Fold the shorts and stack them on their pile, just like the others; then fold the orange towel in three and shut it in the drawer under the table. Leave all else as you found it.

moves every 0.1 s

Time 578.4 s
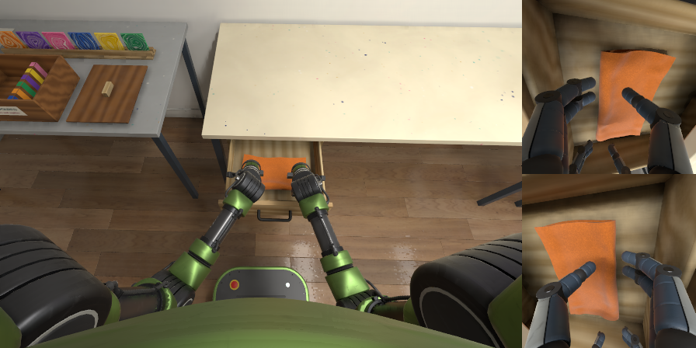C563 R533715350500598519498519402037t500472645i512526647m488526647e556654240 L490711352501597522502478597037t500527645i512473647m488474647e444654249 E500563

R502473494505500500500 L491468496504500500500
R502475493505500500500 L490468496
R502475492505500500500 L490467496503500500500
R503476491504500500500 L489468496503500500500
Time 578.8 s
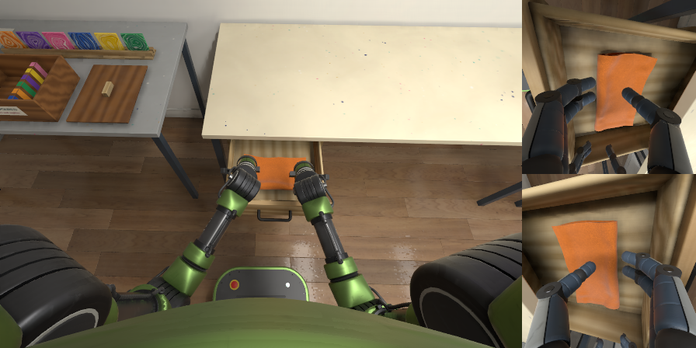C563 R534706349500597525498525403037t500472645i512526647m488526647e558653235 L487700351501597526502474596037t500527645i512473647m488474647e442654245 E500563

R503477490505500500500 L488468496503500500500
R503479488505500499500 L488469496503500500500
R503482489 L489471496
R503485490503500500500 L490476496502500501500
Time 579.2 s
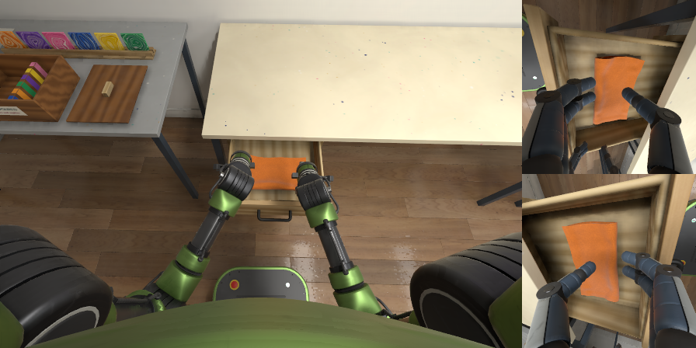C563 R534700346500596529498529404037t500472645i512526647m488526647e560652229 L483691350501596529502471596037t500527645i512473647m488474647e440654242 E500563

R502489492503500500500 L492481497
R502492493 L493486498
L496491498501500500500
L498495499
